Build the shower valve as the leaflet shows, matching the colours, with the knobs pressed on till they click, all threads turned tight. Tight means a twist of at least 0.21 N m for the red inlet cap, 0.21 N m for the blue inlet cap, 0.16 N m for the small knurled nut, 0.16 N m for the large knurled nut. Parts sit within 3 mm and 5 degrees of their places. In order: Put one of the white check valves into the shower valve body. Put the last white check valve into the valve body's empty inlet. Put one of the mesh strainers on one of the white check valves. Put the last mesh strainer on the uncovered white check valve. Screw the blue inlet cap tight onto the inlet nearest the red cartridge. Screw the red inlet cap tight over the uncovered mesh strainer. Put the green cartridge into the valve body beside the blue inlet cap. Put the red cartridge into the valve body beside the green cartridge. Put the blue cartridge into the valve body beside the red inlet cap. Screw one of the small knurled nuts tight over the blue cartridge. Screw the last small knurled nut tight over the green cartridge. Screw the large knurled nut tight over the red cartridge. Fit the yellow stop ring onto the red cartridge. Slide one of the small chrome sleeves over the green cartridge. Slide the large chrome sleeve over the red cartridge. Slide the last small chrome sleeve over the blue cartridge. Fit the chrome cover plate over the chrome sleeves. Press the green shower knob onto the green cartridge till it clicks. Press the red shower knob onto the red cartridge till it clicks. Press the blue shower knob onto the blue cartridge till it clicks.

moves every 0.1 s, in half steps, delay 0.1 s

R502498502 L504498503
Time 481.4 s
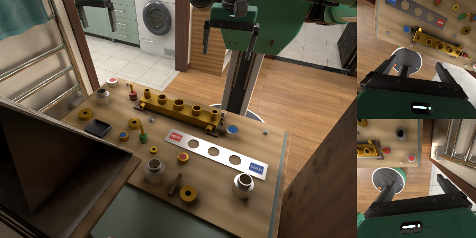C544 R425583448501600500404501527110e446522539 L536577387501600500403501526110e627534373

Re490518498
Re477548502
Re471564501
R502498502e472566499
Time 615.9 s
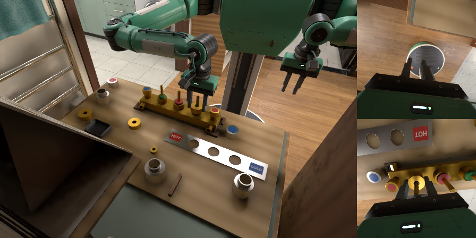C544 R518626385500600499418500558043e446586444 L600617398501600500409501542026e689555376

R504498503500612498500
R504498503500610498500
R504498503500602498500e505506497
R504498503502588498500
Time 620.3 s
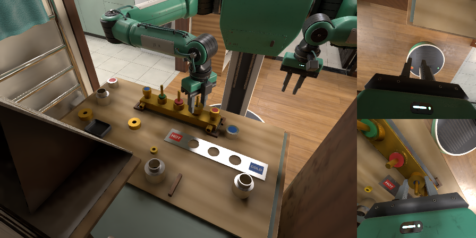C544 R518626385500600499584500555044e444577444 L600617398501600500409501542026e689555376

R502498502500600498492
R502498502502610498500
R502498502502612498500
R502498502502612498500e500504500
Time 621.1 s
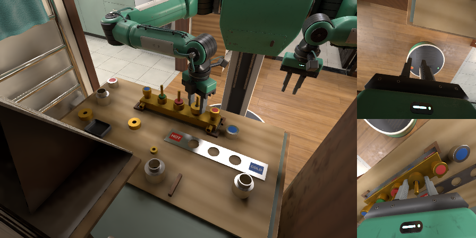C544 R518627385501600499548499412044e445581444 L600617398501600500409501542026e689555376

R502498502502614498500
R502498502502614498500
R502498502504614499500
R502498500504614499500
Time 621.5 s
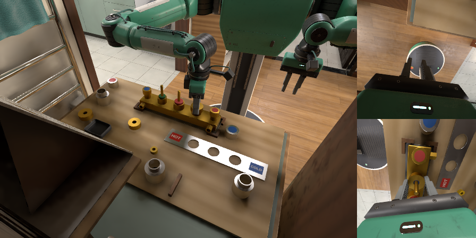C544 R518627385500600498463498407044e445582444 L600616398501600500409501542026e690555376

R502498500503614496500e505506497
R502498500501614496500
R502498500501612496500
R502498500503614496500
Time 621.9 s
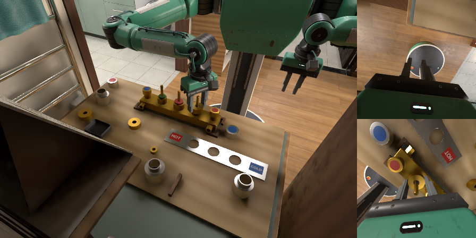C544 R518627385500600499405499469044e445584444 L600616398501600500409501542026e689555376

R500498500501614496500e502506498
R500498500501614496500
R500498500500614498500
R498498500500612498500
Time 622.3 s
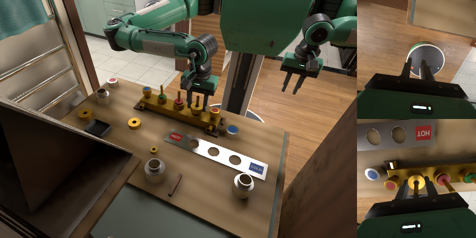C544 R518627385500600500415500553044e446586444 L600617398501600500409501542026e690555376

R498498500500604498500
R498498502500590500500
R498498502500556500500e500500500
R500498502
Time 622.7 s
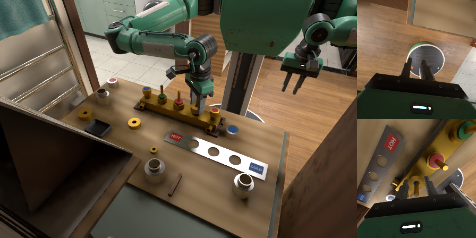C544 R518627385500600499471501596043e446588444 L600617398501600500409501542026e690555376

hold
hold
R500498502500502500511
hold
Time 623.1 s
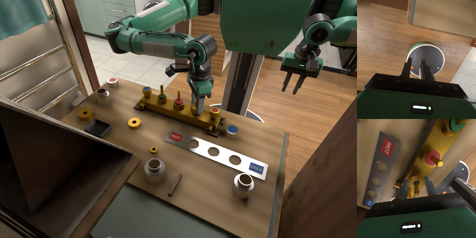C544 R518627385500600499474501597046e446587444 L600617398501600500409501542026e689555376

hold
hold
R502498502
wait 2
R500478502500478500500
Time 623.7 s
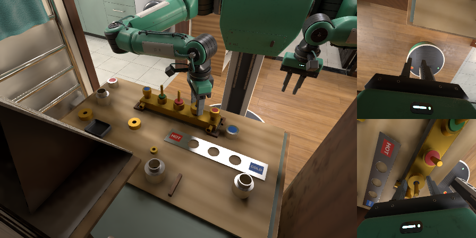C544 R518627385500600499475501597054e446587444 L600617398501600500409501542026e689555376

R498454502500454500505
R490432500500436500500e492454497
R480422499500422500500e485432504
R454436494498416502500e478446521
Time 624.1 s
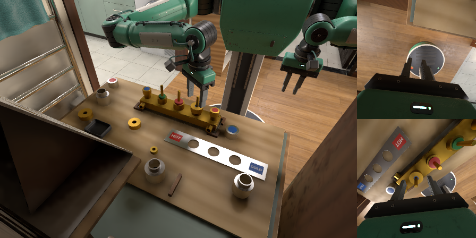C544 R515613384501600500434501575059e444577444 L600616398501600500409501542026e689555376

R426462491498416502500e473474536
R401490487500416500500e469494549
R385514482502416502500e471502552
R383542482500416502500
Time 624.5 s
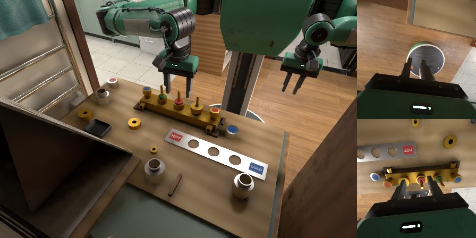C544 R494610381501600500402501519059e438574454 L600616398501600500409501542026e690555376

R393564485500414502500
R403570485498414502500
R413566485498416502500
R429556490498416502500
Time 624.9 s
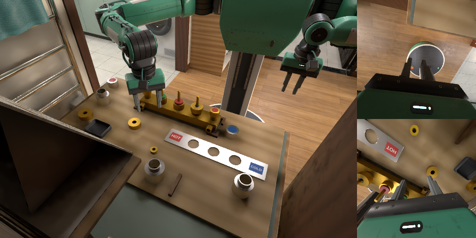C544 R472625378501600501411502455059e434579464 L600616398501600500409501542026e690555376

R444544492497418504500e496504511
R464530496497436504500
R480516497500456502500
R492506499500476502500
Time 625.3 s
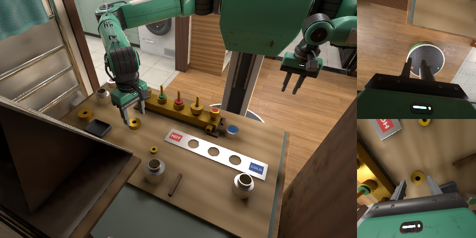C544 R463633376500600501443501418059e433580466 L600616398501600500409501542026e690555376

hold
hold
hold
hold
R502512502
